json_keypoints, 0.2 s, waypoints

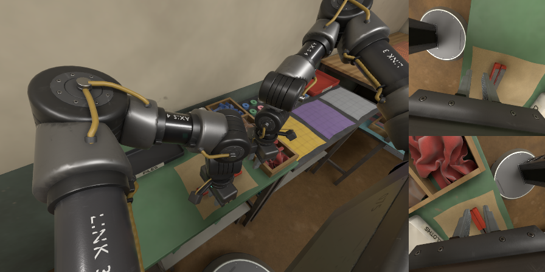R 373 -202 90, 0 0 -100, -95 32 0, 27. L 357 -16 69, 0 0 -100, 100 -9 0, 22. Base. Camera 198 175 615, 52 -43 -74, -60 -80 5
{"right": {"points": [372.6, -201.1, 210.5, 395.4, -209.2, 90.6, 350.5, -193.9, 90.4]}, "left": {"points": [356.8, -15.6, 189.2, 377.8, -17.8, 69.2, 335.8, -14.1, 69.2]}, "base": [0.0, 0.0, 0.000]}

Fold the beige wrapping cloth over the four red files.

{"right": {"points": [350.3, -179.0, 174.5, 372.4, -183.4, 54.6, 328.7, -175.4, 54.4]}, "left": {"points": [355.6, -9.0, 166.5, 376.5, -11.2, 46.5, 334.6, -7.4, 46.5]}, "base": [0.1, 0.0, 0.000]}
